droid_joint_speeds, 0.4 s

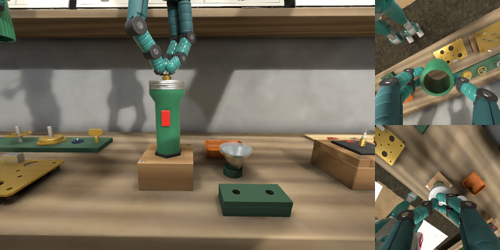R joints 144 41 -92 95 119 -81 126, 444 35 183, 0 1 -100, 70 -71 -1, 0, tips 0 -6 145, 12 6 146, -12 5 145. L joints 152 89 -97 118 -58 95 118, 402 239 248, 0 0 -100, 52 85 0, 51, tips 0 35 145, 12 -33 147, -12 -33 147. Torso joints 381. Base. Head 0 14. Camera 189 0 155, 97 0 -24, 0 -100 0

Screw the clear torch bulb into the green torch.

[0.14, -0.03, -0.22, -0.04, 0.15, 0.13, 1.28, 1.00, 0.000, -0.003, 0.003, 0.000, 0.003, 0.003, 0.000, 0.002, 0.002, 0.00, 0.00, 0.00, 0.00, 0.00, 0.00, 0.00, 0.72, 0.000, 0.000, 0.000, 0.000, 0.000, 0.000, 0.000, 0.000, 0.000, 0.001, 0.000, 0.000, 0.000, 0.00, 0.00]
